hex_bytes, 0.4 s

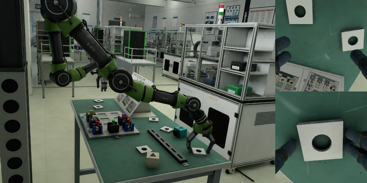R 334 520 1011, -1 100 0, -100 -1 5, 69, tips 0 -44 146, 12 43 147, -12 41 146. L -244 401 1653, 0 100 0, -53 0 85, 85, tips 0 51 146, 12 -51 146, -12 -51 147. Base. Camera 530, 2 24 97, 100 -7 0

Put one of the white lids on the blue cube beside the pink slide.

801804808800800800A688008458008007B48008007B9800800800800800800800543800800800800800800800800800800800800
